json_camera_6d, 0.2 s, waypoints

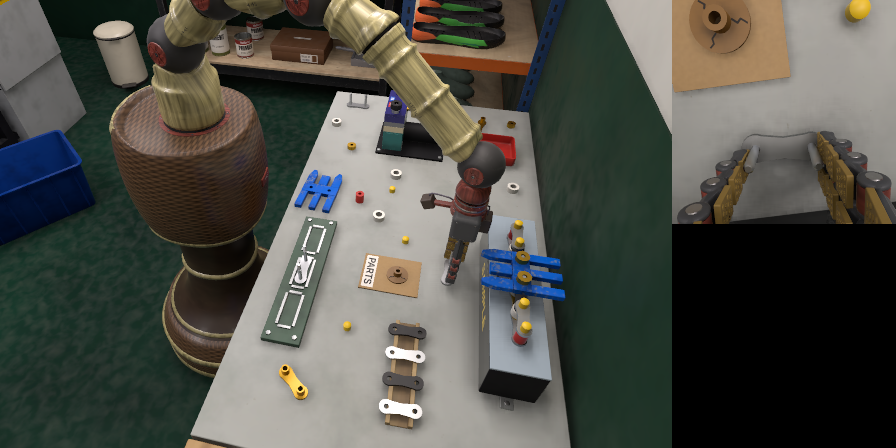R 259 89 1016, 0 70 72, 31 -68 66, 57. Base. Camera 1623, 0 -70 -72
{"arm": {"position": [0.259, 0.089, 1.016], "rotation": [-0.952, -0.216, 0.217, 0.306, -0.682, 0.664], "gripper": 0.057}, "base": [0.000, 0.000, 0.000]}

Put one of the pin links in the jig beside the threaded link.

{"arm": {"position": [0.259, 0.089, 1.016], "rotation": [-0.952, -0.216, 0.216, 0.305, -0.683, 0.664], "gripper": 0.047}, "base": [0.000, 0.000, 0.000]}
